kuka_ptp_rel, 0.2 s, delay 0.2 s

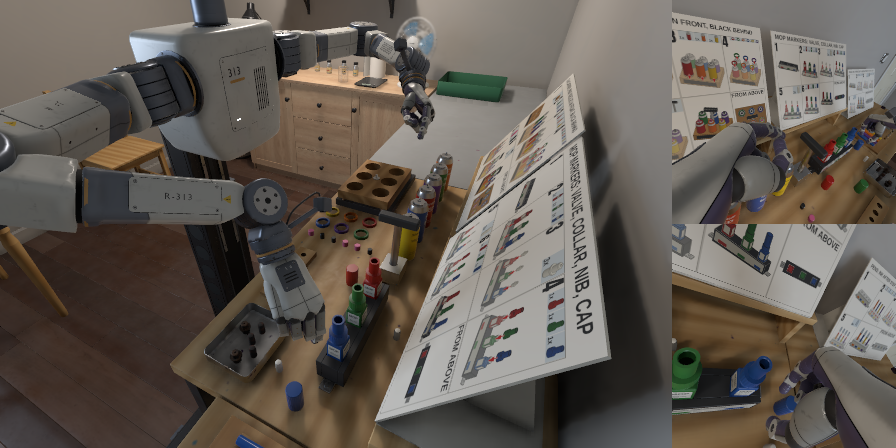R joints 102 71 -124 126 40 -71 102, 478 -343 122, 1 3 -100, 85 -53 -1, 17, tips 15 25 125, 15 69 125, 7 43 74, -10 40 66, -21 39 59. L joints 90 76 -94 121 121 -33 24, 455 154 284, -26 -72 -64, -94 34 0, 0, tips 33 -78 95, 28 -110 121, 5 -40 64, -9 -38 59, -22 -37 55. Torso joints 779. Base. Camera 684 -635 601, -37 71 -60, 89 46 -1

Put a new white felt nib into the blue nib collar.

R: PTP_REL {A1 -0.03, A2 3.21, A3 -1.04, A4 -3.36, A5 9.75, A6 11.67, A7 -24.33}
R: GRIP(10.4)
R: SET_thumb({thumb_x 0.5, thumb_y 4.2, thumb_z -0.6})
R: SET_index({index_x 0.5, index_y -1.5, index_z -0.6})
L: PTP_REL {A1 0.00, A2 -0.06, A3 0.00, A4 -0.07, A5 0.01, A6 -0.01, A7 0.00}
